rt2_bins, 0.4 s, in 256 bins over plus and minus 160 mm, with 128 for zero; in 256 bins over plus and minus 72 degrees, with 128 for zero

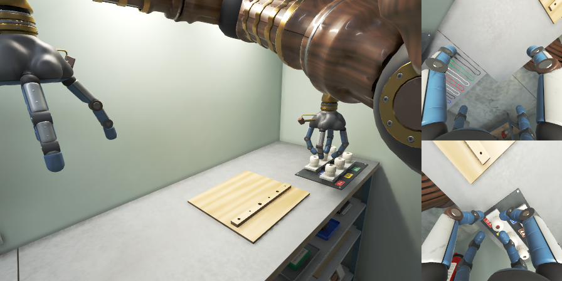R 459 -452 150, 0 0 -100, 13 -99 0, 55, tips 0 -38 179, 37 0 179, 0 37 179, -37 0 179. L 578 453 392, 0 0 -100, 0 -100 0, 195, tips 0 110 179, 110 0 179, 0 -110 179, -110 0 179. Base. Camera 95 468 501, 74 -61 -30, -65 -76 -5

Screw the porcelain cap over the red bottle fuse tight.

0 141 180 155 128 128 182 183 128 128 128 128 128 128 128 128 128 128 128 128 128 128 128 128 128 128 0 128 128 128 128 128 128 128 128 128 128 128 128 128 128 128
